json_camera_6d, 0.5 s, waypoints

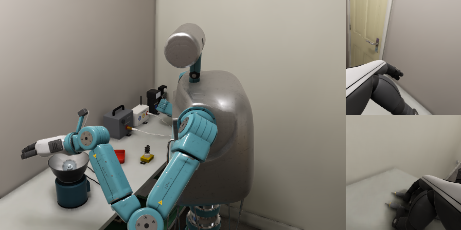R 48 22 2084, -5 40 92, 100 2 4, 11, tips 18 29 106, 17 66 108, 6 44 75. L -404 106 1106, -46 19 87, 85 -18 49, 96, tips 15 12 123, 21 -106 124, 4 -106 125. Base. Camera 878, 4 -91 -41
{"right": {"position": [0.048, 0.022, 2.084], "rotation": [0.004, -0.916, 0.401, 0.999, 0.022, 0.040], "gripper": 0.011, "thumb": [0.018, 0.029, 0.106], "index": [0.017, 0.066, 0.108], "middle": [0.006, 0.044, 0.075]}, "left": {"position": [-0.404, 0.106, 1.106], "rotation": [-0.252, -0.964, 0.079, 0.851, -0.182, 0.493], "gripper": 0.096, "thumb": [0.015, 0.012, 0.123], "index": [0.021, -0.106, 0.124], "middle": [0.004, -0.106, 0.125]}, "base": [0.000, 0.000, 0.000]}

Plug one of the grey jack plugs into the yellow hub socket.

{"right": {"position": [0.048, 0.028, 2.088], "rotation": [-0.017, -0.917, 0.400, 0.998, 0.011, 0.067], "gripper": 0.011, "thumb": [0.017, 0.029, 0.106], "index": [0.018, 0.065, 0.108], "middle": [0.006, 0.044, 0.075]}, "left": {"position": [-0.404, 0.106, 1.106], "rotation": [-0.251, -0.965, 0.079, 0.851, -0.181, 0.493], "gripper": 0.096, "thumb": [0.015, 0.012, 0.123], "index": [0.021, -0.106, 0.124], "middle": [0.004, -0.106, 0.125]}, "base": [0.000, 0.000, 0.001]}
